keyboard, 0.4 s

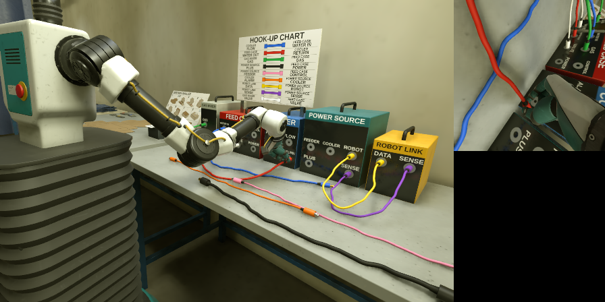R 249 321 1008, 72 66 22, -54 32 78, 2, tips 15 34 124, 16 58 126, 7 45 63, -10 43 55, -22 42 50. Base. Camera 377, 1 28 96, 100 -3 0

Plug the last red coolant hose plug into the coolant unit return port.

> a16 f5 w16 k1 q9 x2 thumb -1 -2 2 index -2 4 4
